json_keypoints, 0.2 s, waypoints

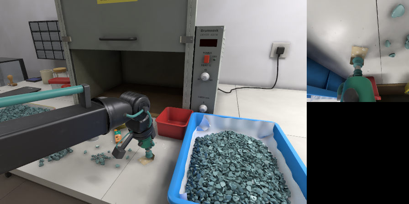R 935 -145 5, 25 -7 -97, -9 99 -10, 40. Camera 558 -407 373, 78 51 -37, 54 -84 -1
{"arm": {"points": [905.8, -136.8, 121.4, 938.3, -175.0, 8.4, 932.6, -115.5, 2.6]}}

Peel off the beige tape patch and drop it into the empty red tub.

{"arm": {"points": [905.8, -136.8, 114.0, 938.1, -174.9, 0.9, 932.5, -115.4, -4.8]}}
